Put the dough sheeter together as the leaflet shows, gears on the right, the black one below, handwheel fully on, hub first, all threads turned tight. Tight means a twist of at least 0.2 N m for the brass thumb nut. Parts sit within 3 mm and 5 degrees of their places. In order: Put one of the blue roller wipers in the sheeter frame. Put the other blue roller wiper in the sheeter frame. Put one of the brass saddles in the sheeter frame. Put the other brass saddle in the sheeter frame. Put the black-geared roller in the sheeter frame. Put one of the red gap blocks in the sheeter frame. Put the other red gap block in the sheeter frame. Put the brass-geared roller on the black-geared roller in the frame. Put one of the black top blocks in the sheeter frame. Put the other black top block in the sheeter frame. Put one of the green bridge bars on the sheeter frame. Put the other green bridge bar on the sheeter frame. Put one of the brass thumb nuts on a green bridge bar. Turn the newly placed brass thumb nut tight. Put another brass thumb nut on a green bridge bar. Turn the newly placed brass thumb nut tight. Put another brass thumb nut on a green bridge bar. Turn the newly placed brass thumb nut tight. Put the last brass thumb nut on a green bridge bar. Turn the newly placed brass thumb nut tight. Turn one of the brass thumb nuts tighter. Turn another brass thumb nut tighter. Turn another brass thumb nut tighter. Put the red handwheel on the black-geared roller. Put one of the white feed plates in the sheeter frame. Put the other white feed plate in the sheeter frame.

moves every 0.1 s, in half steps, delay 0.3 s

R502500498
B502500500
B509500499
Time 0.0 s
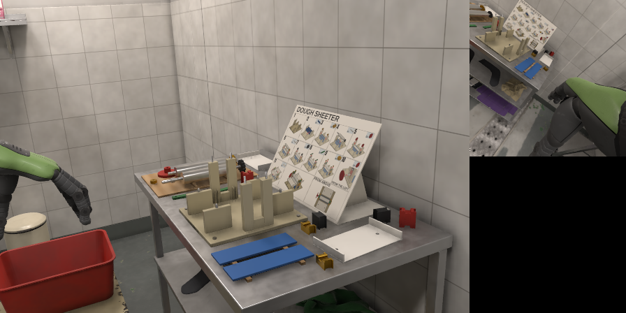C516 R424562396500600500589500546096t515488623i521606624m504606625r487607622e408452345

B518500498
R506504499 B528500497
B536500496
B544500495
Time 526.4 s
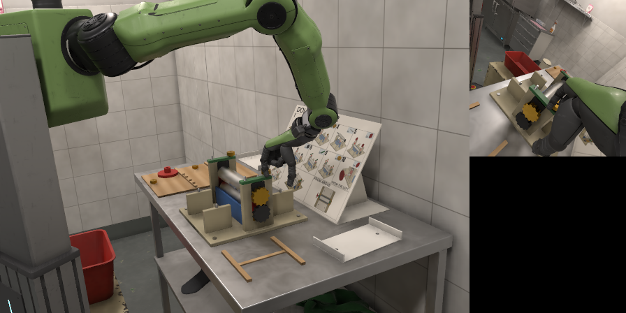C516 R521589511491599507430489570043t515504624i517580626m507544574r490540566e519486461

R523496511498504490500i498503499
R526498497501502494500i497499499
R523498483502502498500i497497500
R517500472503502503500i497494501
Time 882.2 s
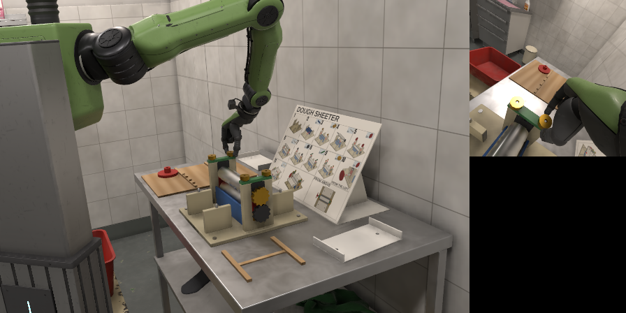C516 R492589574488599493449500586016t510525623i517567625m507545563r490543556e516485513

Rt501501500r500498504
Rr500499503
hold
Rt500508500i500492500
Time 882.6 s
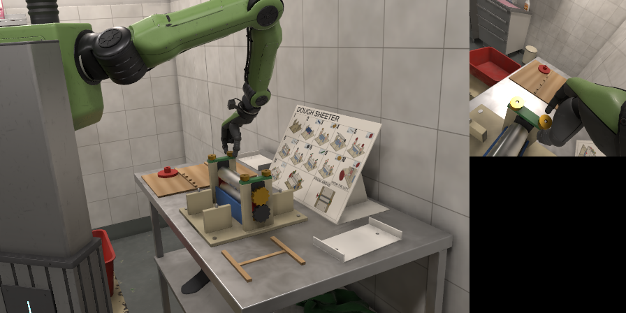C516 R492589574488599493449500586021t514521624i516571626m507543572r490541563e516485513

Rt500512500i500487500
Rt500512500i501489500
Rt501506498i501495498r500500499
Rt502518493i503484492m500500498r500500497
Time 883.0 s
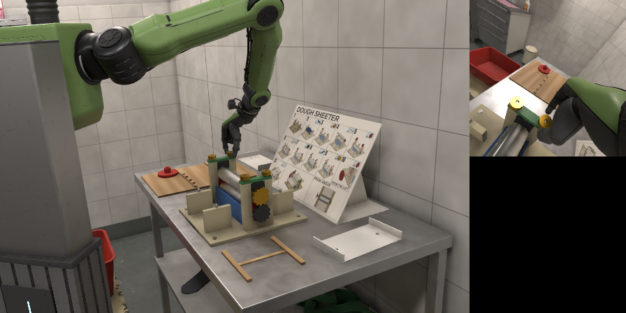C516 R492589574488599493449500586013t515526625i515564626m507543574r490540566e516485513

Rt504530487i505473486m500500497
Rt504533486i505471486m500500497r500500497
Rt505535485i506470485m500500497r500500497
Rm500500497
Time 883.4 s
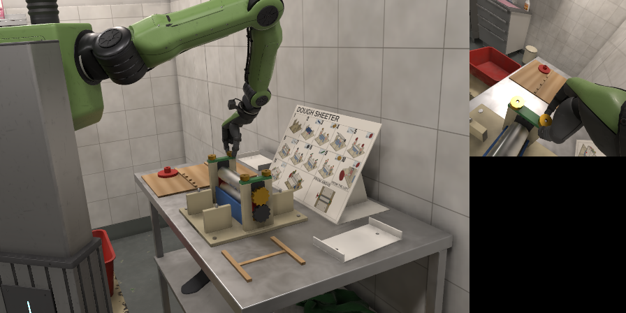C516 R492589574488599492449500586010t515528624i516561624m507543572r490540564e516485513

Rt504528489i504475489m500500497r500500497
Rm500500497
R500498498500502502500t506533486i506471486m500500497r500501497
R502498500500506502500t506535485i506469485m500500497
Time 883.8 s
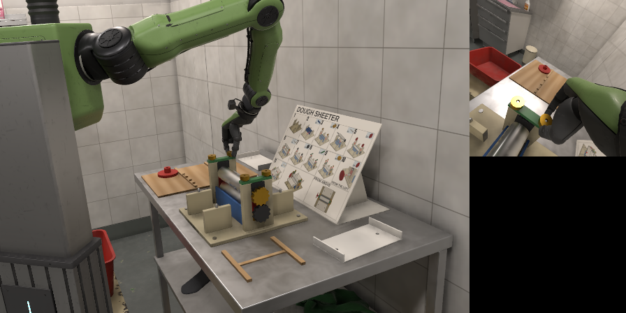C516 R492589574488599492449500586009t514528624i516561624m507544569r490540561e516485513

R502498500498508502500i506470485m500500497r500501498
R504498501498510502500m500501498r500501498
R504498501498510502500m500501498
hold
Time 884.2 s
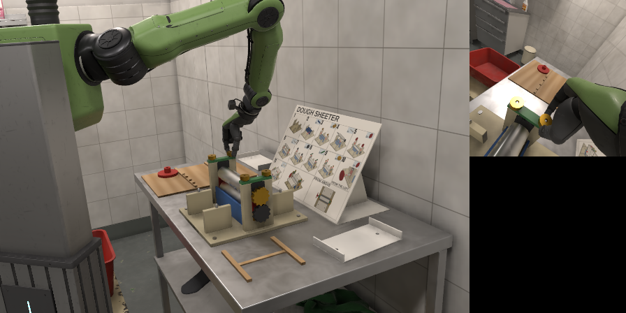C516 R492589574486599492451500587009t514529624i516561624m507544565r490541557e517485512

hold
R504498501502504500500
R507498503500506500500
R509498502500508500500
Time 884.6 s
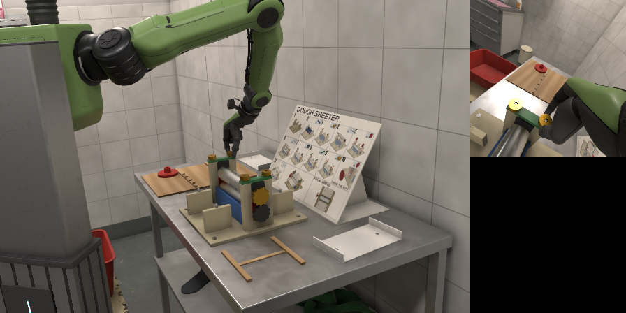C516 R492589574485599492455500589010t514528624i516561624m507545563r490542556e517486512

R509498504500508500500
R509498502500506500500
R509498502
Rt508535484r500501500
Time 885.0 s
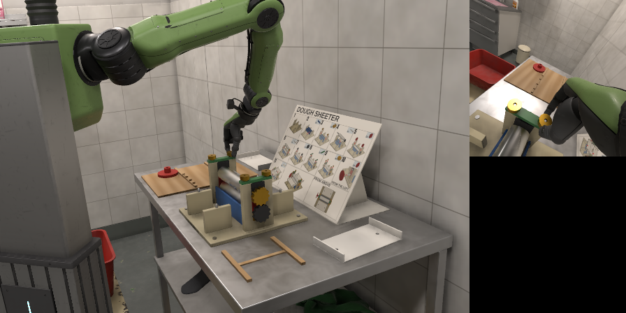C516 R492589574484598492458500591010t513528624i517561624m507545563r490542556e517486511

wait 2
R509498504502504500500
R511498504502506500500
R513498505500508500500
hold
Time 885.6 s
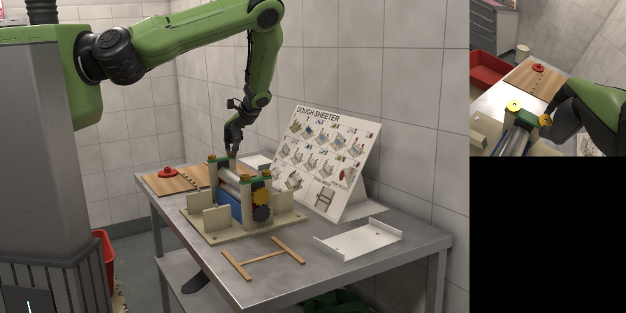C516 R492589574483598492459500591010t514528624i517561624m507545563r490543556e517486511

hold
R513498505502506500500
R516498507502508500500
R516498507500508500500t508536485
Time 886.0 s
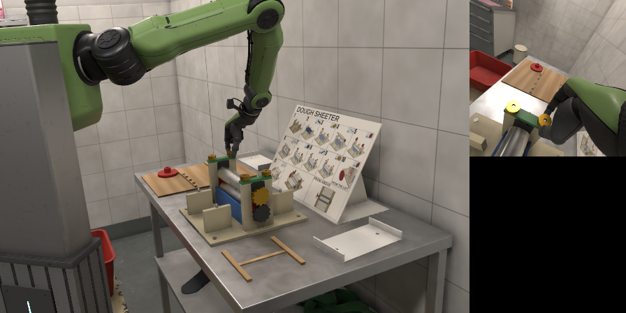C516 R492589574482598492461500592010t514528624i517561624m507545563r490543556e517486511

R504498501498506502500t507535485i505475488
R498496498500504500500
R487496495t503524489i504483491
Rt503523489
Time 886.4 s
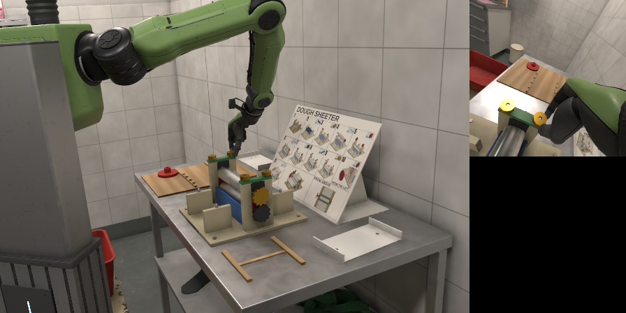C516 R495589575482598493465500594003t518531623i517553622m507545563r490543556e517487510

Rt501493504i498512506m499499512r500497510
R497498495500500500500t503502501i499504502m499499511r500497509
Rt505515495i502491496m500500505r500499505
Rt506526488i505476487m500500497r500501497
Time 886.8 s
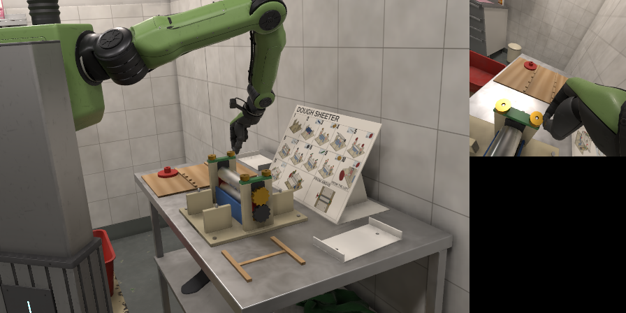C516 R496589576482598494467500594000t513543621i518547620m507545563r490543556e517487510

Rm500500497r500500497
R499498496m500500497r500500497
Rm500500497r500500497
Rm500500497
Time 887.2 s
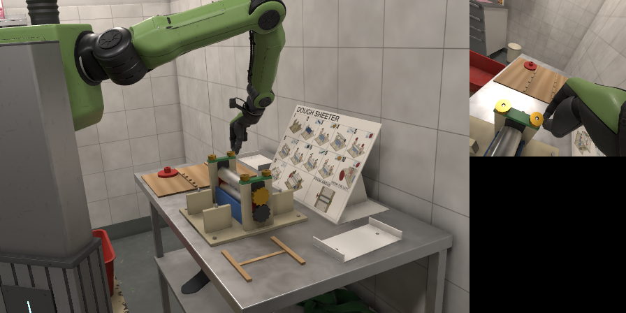C516 R496589576482598494467500594000t512544622i518551623m506543570r490541562e517487510

Rt507521489i505480489m500500497r500501497
hold
Rt506515491i504485492r500500499
Rt504498498i501501499m500500502r500499504
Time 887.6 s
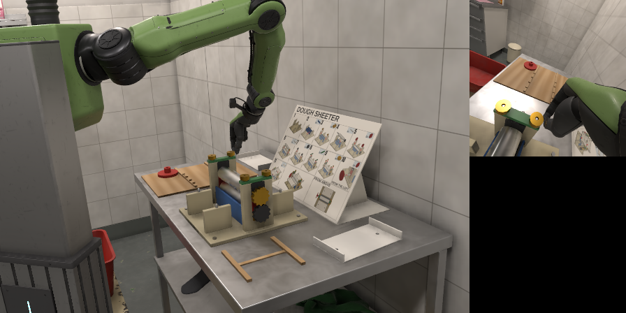C516 R496589576482598494467500594000t511544622i517551623m506544566r490541558e517486510

Rt503481502i500519503m500500505r500500507
Rt502476503i499524504r500500507
Rm500500502r500499505
Rt500491501i499508501m500500505r500499503
